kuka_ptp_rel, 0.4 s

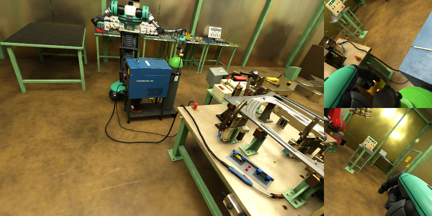R joints 9 52 -10 119 34 -45 24, 534 -256 1181, 48 11 -87, 85 18 50, 50, tips 15 2 124, 15 91 125, 6 43 75, -10 40 66, -22 39 60. L joints 34 44 52 55 31 -97 -70, 371 694 1111, 0 0 -100, -98 22 0, 82, tips 15 1 125, 24 -95 126, 6 -96 126, -10 -40 66, -22 -39 59. Torso joints 459. Base. Camera 2652 224 1631, -82 14 -55, 7 99 15

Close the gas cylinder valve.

R: PTP_REL {A1 0.04, A2 -0.09, A3 -0.08, A4 0.03, A5 -0.14, A6 -0.07, A7 0.03}
R: GRIP(50.2)
L: PTP_REL {A1 4.33, A2 1.77, A3 -1.55, A4 1.57, A5 -1.52, A6 -4.51, A7 2.02}
L: GRIP(81.7)
